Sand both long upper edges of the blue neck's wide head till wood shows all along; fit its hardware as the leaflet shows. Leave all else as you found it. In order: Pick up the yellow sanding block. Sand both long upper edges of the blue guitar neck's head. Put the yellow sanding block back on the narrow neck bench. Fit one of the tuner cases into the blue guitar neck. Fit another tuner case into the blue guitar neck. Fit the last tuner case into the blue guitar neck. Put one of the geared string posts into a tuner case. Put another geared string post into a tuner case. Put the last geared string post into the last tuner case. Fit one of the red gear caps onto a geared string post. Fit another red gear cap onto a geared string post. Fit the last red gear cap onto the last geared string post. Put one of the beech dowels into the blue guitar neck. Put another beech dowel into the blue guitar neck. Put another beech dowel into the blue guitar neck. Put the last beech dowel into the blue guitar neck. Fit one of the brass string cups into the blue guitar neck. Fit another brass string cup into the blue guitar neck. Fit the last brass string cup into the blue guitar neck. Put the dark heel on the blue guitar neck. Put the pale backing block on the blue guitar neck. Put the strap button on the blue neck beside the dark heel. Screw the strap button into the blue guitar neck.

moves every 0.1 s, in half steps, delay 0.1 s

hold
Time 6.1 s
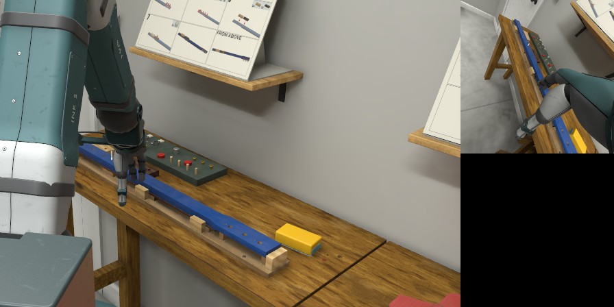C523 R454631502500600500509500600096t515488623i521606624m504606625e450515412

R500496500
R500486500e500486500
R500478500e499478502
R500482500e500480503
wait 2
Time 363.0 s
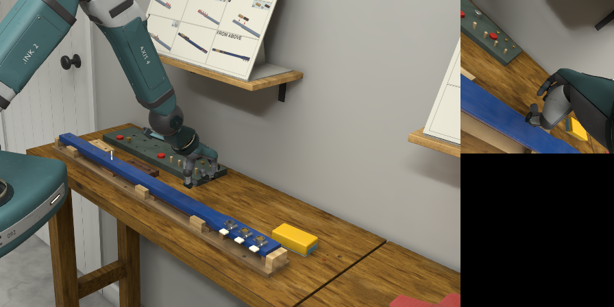C523 R487651551502600500571499571012t518528606i517566608m506544574e434525495

R438502600500478500500
R438506600500478500500
R440516599501480501500
R442524596501480501500
R441520594500482500500
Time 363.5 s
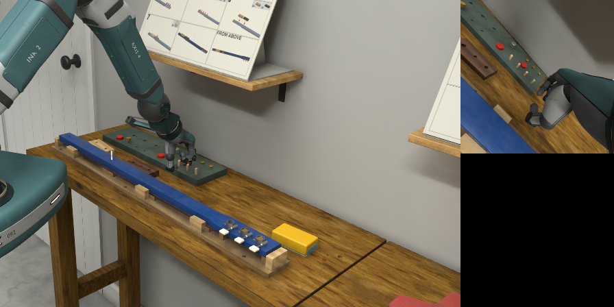C523 R471654578501600500555499584012t518528606i517566608m506544574e429532507

R439512596500482500500
R438506597501482501500
R440504599503482500500
R441504597503484500500
R439504596500484500500
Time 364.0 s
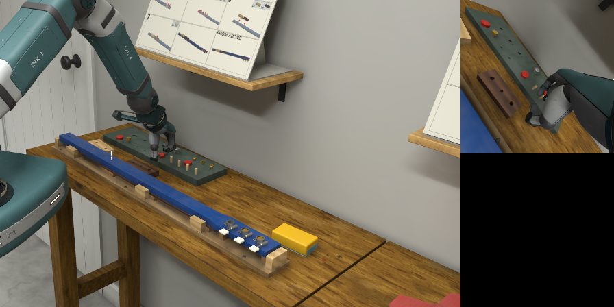C523 R458656600501600500542499591012t518528606i517566608m506544574e423541519

R439504596500484500500
R441504597500486500500
R441506597501486501500
R439504596501486501500
R442504590503488500500
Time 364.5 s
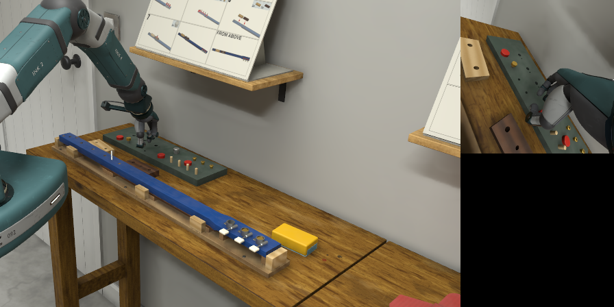C523 R442658627500600499528501596012t518528606i517566608m506544574e416554529

R447504584503490500500
R458508559500492500500
R468510536500494500500
R482506514
hold
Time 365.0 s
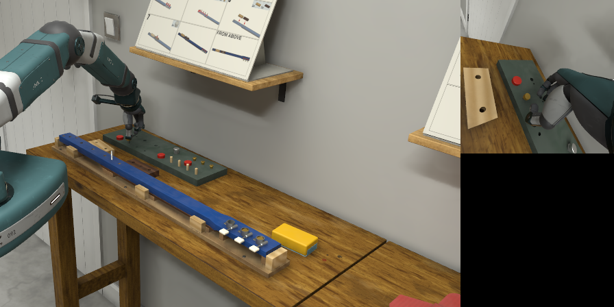C523 R432660641500600499522501598012t518528606i517566608m506544574e412567535

hold
R500500500
R499500501
R490504502501498499500
R483510504
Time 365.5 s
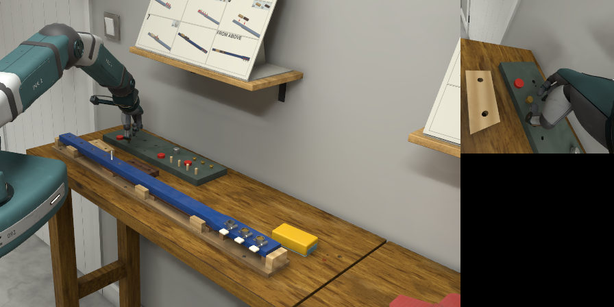C523 R432660641500600500521500598012t518528606i517566608m506544574e412567535

R486518504500498500500
R495518503
R499514499
hold
hold
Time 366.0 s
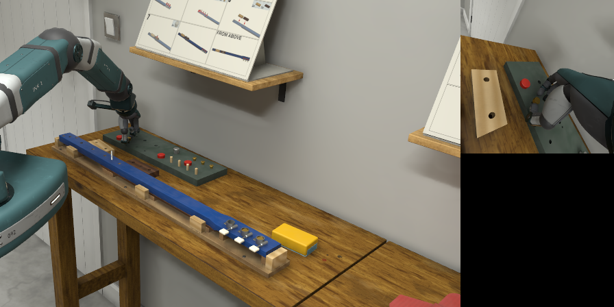C523 R430663641500600500521500598012t518528606i517566608m506544574e411569536

Rt500505500i501495500
hold
Ri501495500
Rt500502500i500495500
Ri500495500
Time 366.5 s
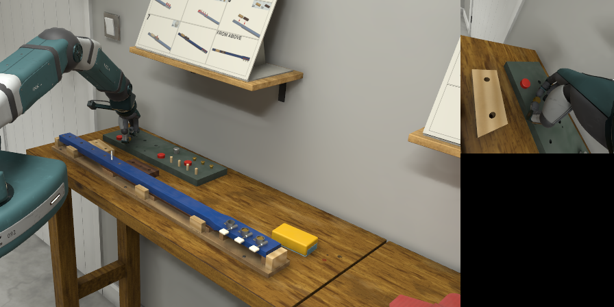C523 R430663641500600500521500598004t518532606i518561608m506544574e411569536

Rt500502500i500495500
Rt500498499i500499499
Rt500501498i500498498m500500499
Rt501503498i501497498m500500497
hold
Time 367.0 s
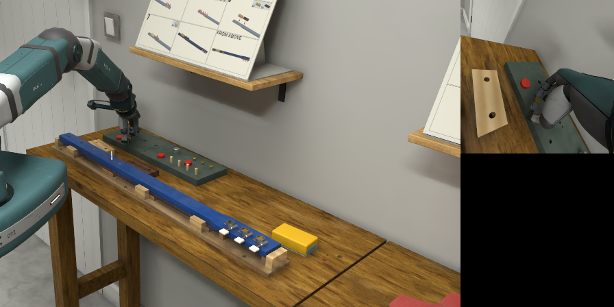C523 R430663641500600500521500598002t518533606i519558607m506544572e411569536

Rt501504499i501496499m500500497
Rt500503499m500500497
Rt500503499m500500497
R500496500i501495498m500500497
R500480500m500500497
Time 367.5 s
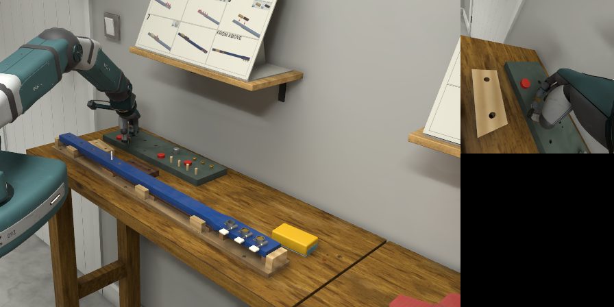C523 R430663641500600500521500598002t518534606i519558608m506544568e411569536

R501460499
R506448487m500500497
R515450471500504500500
R533466444500508500500
R549486418500510500500m500501498
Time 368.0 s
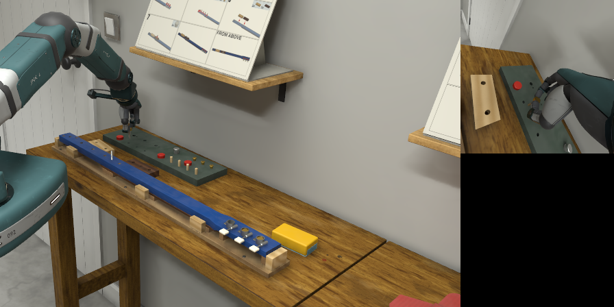C523 R434653634500600501524499597001t518534606i519557608m506544564e412557532

R556496403500512500500
R559494400499514501500
R560494401497514500500
R560494401497514500500
R562494400499516499500
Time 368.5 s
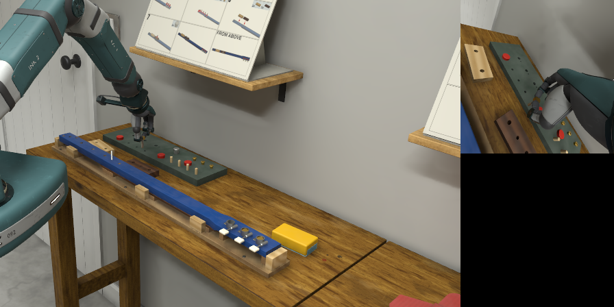C523 R448651611500600501534499594002t518534606i519557608m506545563e418540520

R562492400500516500500
R560492398499518501500
R560490401497518500500
R559480403497518500500
R561472404499518499500
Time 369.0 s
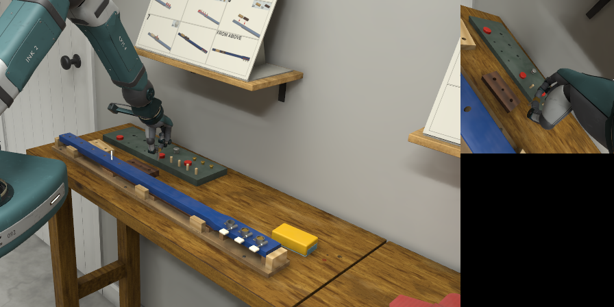C523 R463648584500600501550499587002t518534606i519557608m506545563e424530508

R560474401500520500500
R562484400500520500500
R563492401497522500500
R563496401497522500500
R563500398497522500500
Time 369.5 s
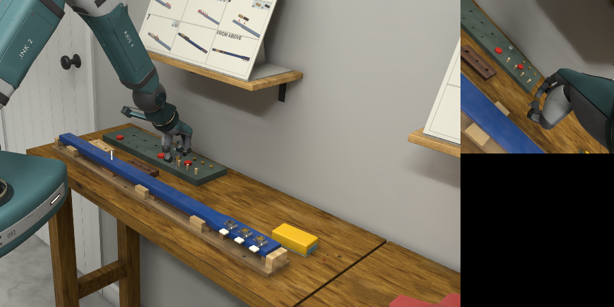C523 R478645559500600501565500576002t518534606i519557608m506545563e427522496

R563500398500524500500
R563500398500524500500
R564498397500526500500
R563500395499526499500
R563500395499526499500
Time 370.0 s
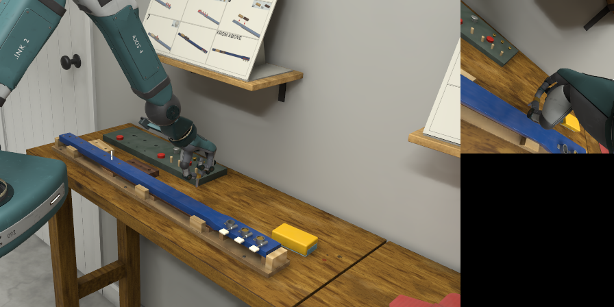C523 R492645537500600501579499561002t518534606i519557608m506545563e432519485

R562500397499526499500
R563498398499526499500
R562500400499524499500
R555500407497522500500
R538504435499516501500
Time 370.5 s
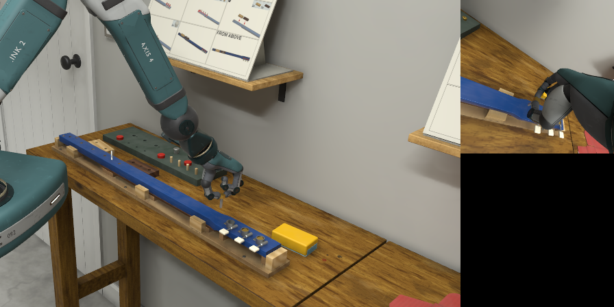C523 R507645511500600500591500542002t518534606i519557608m506545563e438519476

R522508463500508500500
hold
hold
R503500497500500500500
hold
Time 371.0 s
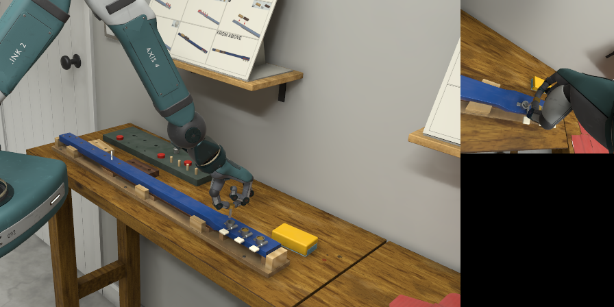C523 R509646508500600500592500539002t518534606i519557608m506545563e439520474

hold
R501504501501500496500
R500508503502500494500
R499512504502498494500
R500514503502498494500
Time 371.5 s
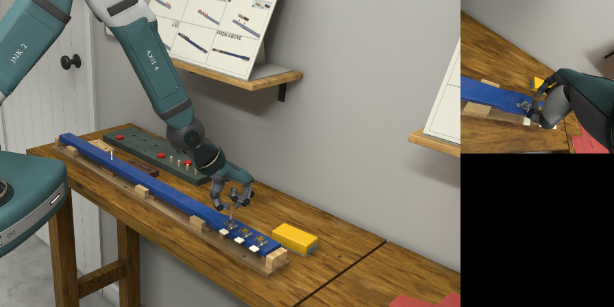C523 R509647509503600501592496540002t518534606i519557608m506545563e440520475

R500516500
R500518500
R500518500
R500516500
R500508500
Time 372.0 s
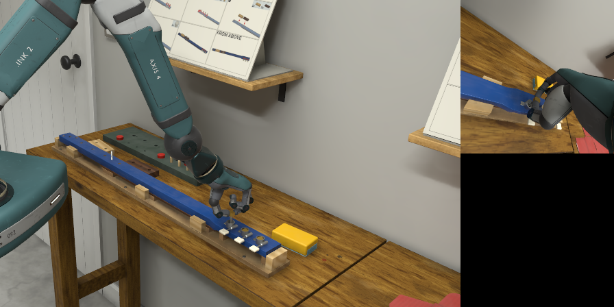C523 R509652509505600502591495540002t518534606i519557608m506545563e444523476

hold
hold
R499510499
R499518499
R500516500
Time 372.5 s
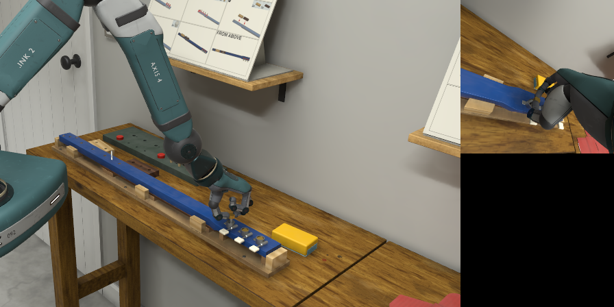C523 R509654509505600502591495540002t518534606i519557608m506545563e445524477

hold
hold
hold
Rt500501500i500497499
Rt500500499i500499500
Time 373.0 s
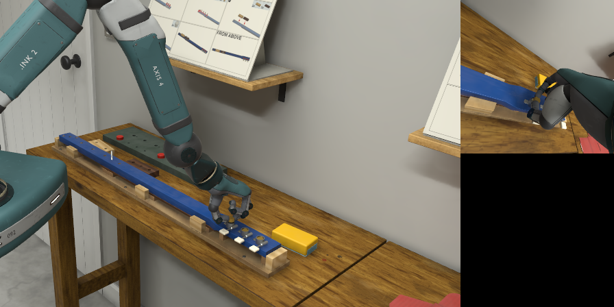C523 R509655509505600502591495540002t518534606i519557608m506545563e445525477

Rt500498501i500502500
Rt500496500i500504499
Rt499494500i499507499m500499503
Rm500500506
Rt500499500i499503500m500500506
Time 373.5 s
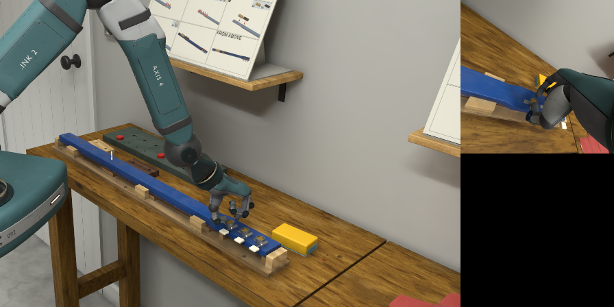C523 R509655509505600502591495540011t518528606i518564608m506544566e445525477

Rm500500506
R497494503t500496500i499506500m500499505
R495480512500498500500m500499504
R485476535500492500500t499496500m500500503
R471484566499484501500
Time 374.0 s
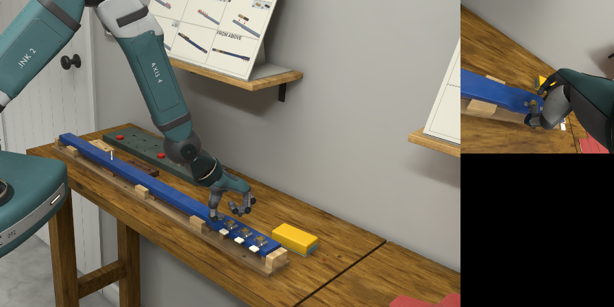C523 R507651513505600502590495544018t517524606i517571608m506544574e443523477

R460496590499478501500m500500501
R455500602499476501500
R453500605500476500500
R453500605500476500500
R451500606499476501500
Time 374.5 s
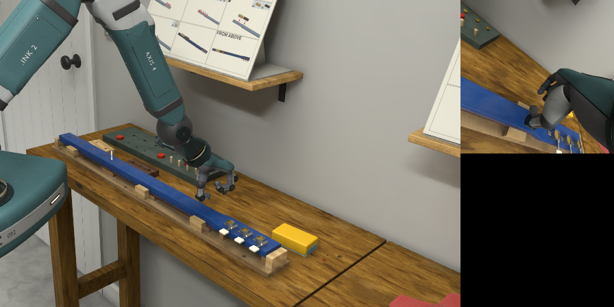C523 R498651536504600502580496560018t517524606i517571608m506544574e438524487

R450500608499476501500
R450500608501478501500
R450504605501478501500
R451510604499480501500
R451522604499480501500
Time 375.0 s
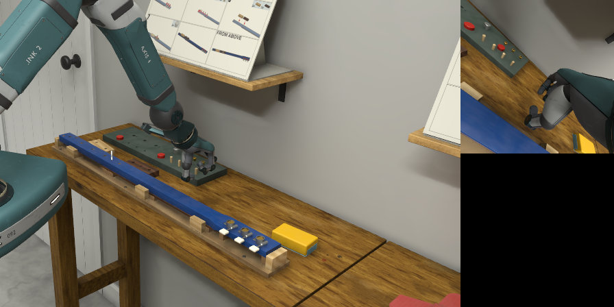C523 R486652562502600501566498575018t517524606i517571608m506544574e434528499

R451526604500480500500
R451520604500482500500
R451510604501482501500
R451506604501484501500
R451506604500484500500
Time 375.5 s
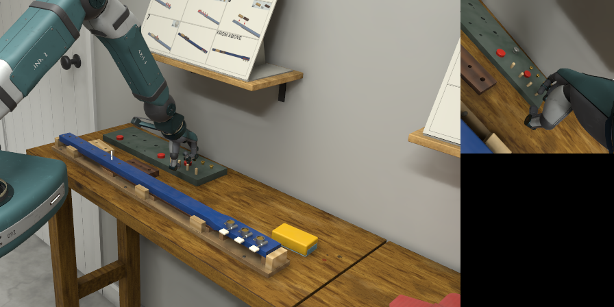C523 R474656588501600501553499585018t517524606i517571608m506544574e431538512

R451506604500484500500
R453506602500484500500
R454506598500486500500
R460508579500488500500
R466510553500492500500
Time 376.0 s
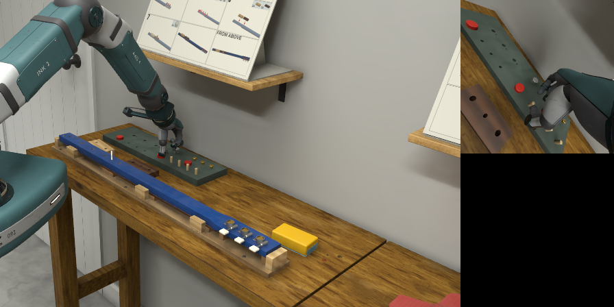C523 R463658612500600500542500591018t517524606i517571608m506544574e426549523

R478508528
hold
hold
hold
R489504504501498499500
R482510505
